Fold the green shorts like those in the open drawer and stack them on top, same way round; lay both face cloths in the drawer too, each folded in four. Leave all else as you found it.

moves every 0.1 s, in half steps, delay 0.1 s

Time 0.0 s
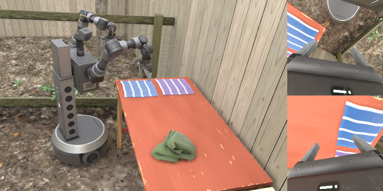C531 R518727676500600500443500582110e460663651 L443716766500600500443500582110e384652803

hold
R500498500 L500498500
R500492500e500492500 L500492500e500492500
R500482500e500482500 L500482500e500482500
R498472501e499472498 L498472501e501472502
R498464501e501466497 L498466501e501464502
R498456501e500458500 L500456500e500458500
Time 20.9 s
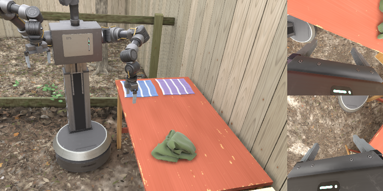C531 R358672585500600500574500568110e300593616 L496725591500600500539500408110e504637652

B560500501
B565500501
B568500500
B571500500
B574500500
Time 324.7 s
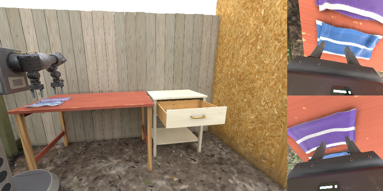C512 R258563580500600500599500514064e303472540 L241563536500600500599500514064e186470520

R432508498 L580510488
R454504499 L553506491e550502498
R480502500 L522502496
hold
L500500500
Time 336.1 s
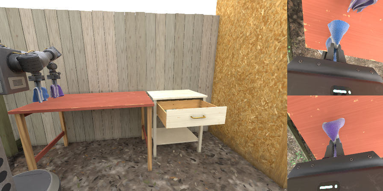C512 R254542580500600499599500514008e295460535 L249542533500600500599500514009e193452516

hold
hold
hold
hold
hold
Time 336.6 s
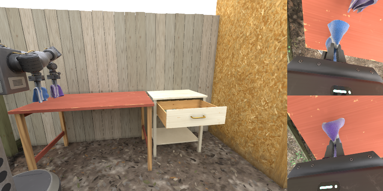C512 R254542580500600499599500514008e295460535 L249542533500600500599500514009e193452516

hold
hold
hold
hold
hold
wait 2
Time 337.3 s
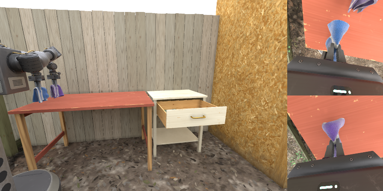C512 R254542580500600499599500514008e295460535 L249542533500600500599500514009e193452516

hold
hold
hold
B500500497
B500500492
B500500485
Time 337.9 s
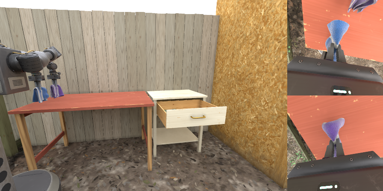C512 R254542580500600499599500514008e295460535 L249542533500600500599500513009e193452516

B500500478
R504498499 L504498499 B500500471
B500500465
B500500459
R502500499500502500500 B500500454
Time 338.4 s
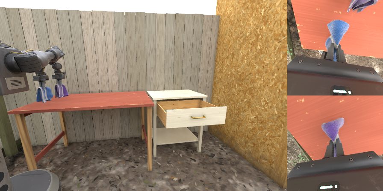C512 R270542580500600499600500504008e305460532 L260542533500600500600500504009e202452521

B500500448
B500500443
L502500499 B500500437
B500500433
R502498499 B500500428
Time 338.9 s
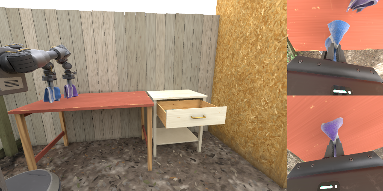C512 R301542575500600499599500484008e326460521 L283542531500600500599500484009e222452530

B500500425
R502498499 B500500421
B500500417
B500500415
R500500497500502500500 B500500413
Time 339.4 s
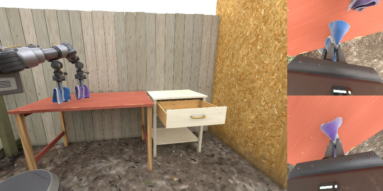C512 R342542557500600499591500458008e351460500 L312542520500600500591500458009e253452536

B500500411
B500500411
R500498500 B500500409
B500500408
L500500497 B500500409
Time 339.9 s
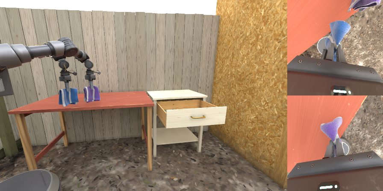C512 R381542524499600499572500431008e371460467 L341542498500600500573500431009e289452532

B500500411
B500500412
L498498501 B500500412
B500500415
B500500417
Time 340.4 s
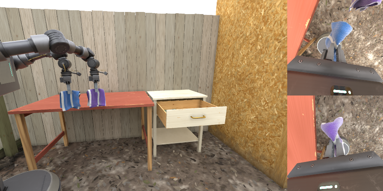C512 R407542481499600500547500412008e380460430 L361542469500600500548500412009e323452517

B500500422
B500500425
B500500430
B500500433
R498498501 B500500439
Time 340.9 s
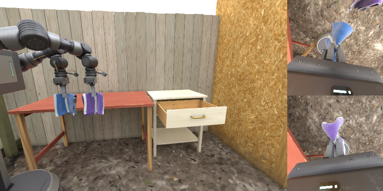C512 R418542439499600500522500402008e378460396 L370542440500600500523500403009e347452496

B500500443
B500500450
R500500503 B500500454
R500500503 B500500461
L500500503 B500500466
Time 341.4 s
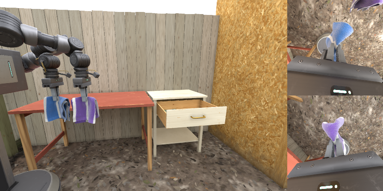C512 R419542409499600500503500400008e371460373 L372542419500600500504500400009e360452477

B500500472
B500500479
B500500487
R500498503500500500500 L500498503 B500500493
B501500498
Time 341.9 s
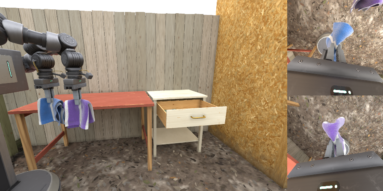C512 R417542396499600500495500400008e366460364 L371542410500600500496500400009e365452468

B503500500
R501500502 B507500501
B510500500
B514500500
B517500500
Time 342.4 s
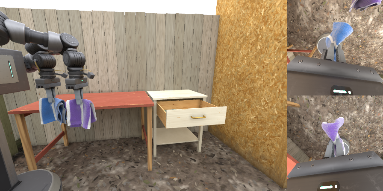C512 R420542396499600500496500400008e368460364 L374542410500600500496500400009e367452468

B521500501
R500500500 B524500500
B527500500
B530500500
B534500500
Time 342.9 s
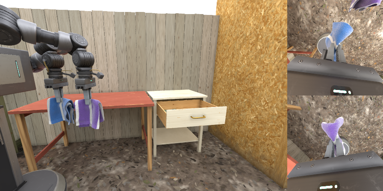C512 R432542396499600500496500400008e379460363 L386542410500600500496500400009e378452467

B538500500
B541500500
B543500501
B546500501
B548500500
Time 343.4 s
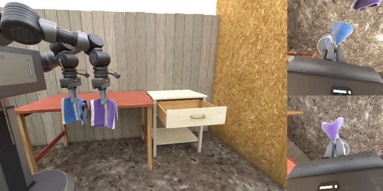C512 R453542396499600500496500400008e399460363 L407542409500600500496500400009e398452467

L498500501 B552500500
B554500500
B557500501
B559500500
B562500500
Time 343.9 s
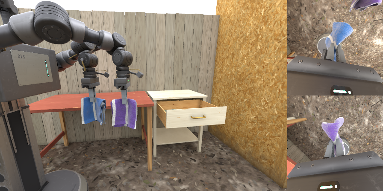C512 R480542396499600500496500400008e425460362 L434542409500600500496500400009e424452467

B564500500
B566500501
B567500501
B570500500
B571500500
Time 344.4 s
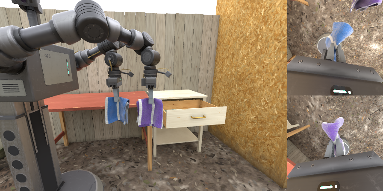C512 R513542395499600500496500400008e458460362 L467542408500600500496500400009e457452466

B572500500
B574500501
B576500501
B577500501
B578500500
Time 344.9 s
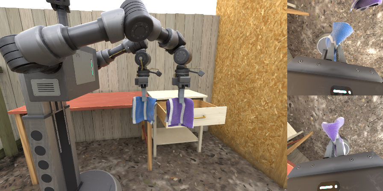C512 R551542395499600500496500400008e496460361 L505542408500600500497500400009e495452466

B579500500
B579500500
B579500501
B580500501
B581500500
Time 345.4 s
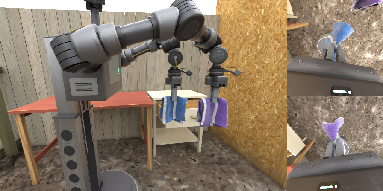C512 R592542394499600500496500400008e536460361 L546542407500600500497500400009e535452465

B581500500
B579500500
B580500501
B579500501
B579500501
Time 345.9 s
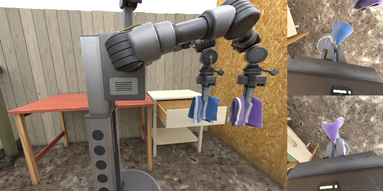C512 R633542394499600500497500400008e577460360 L587542407500600500497500400009e576452465

B577500500
B578500500
B576500500
B575500501
B573500501
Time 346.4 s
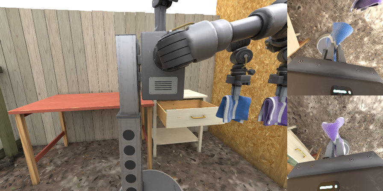C512 R673542393499600500497500400008e618460360 L627542406500600500497500400009e616452464

B572500500
B570500500
B569500500
B567500501
L497498500 B566500500
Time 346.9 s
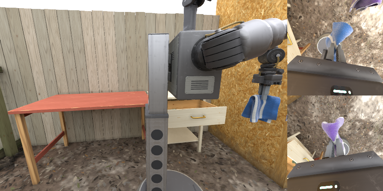C512 R709542393499600500497500400008e654460360 L663542406500600500497500400009e652452464

B564500500
B560500500
B559500501
B556500501
B554500500
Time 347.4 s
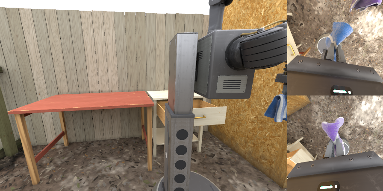C512 R741542393499600500497500400008e687460359 L695542406500600500497500400009e684452464

B551500500
B548500500
B546500501
B542500500
B539500500
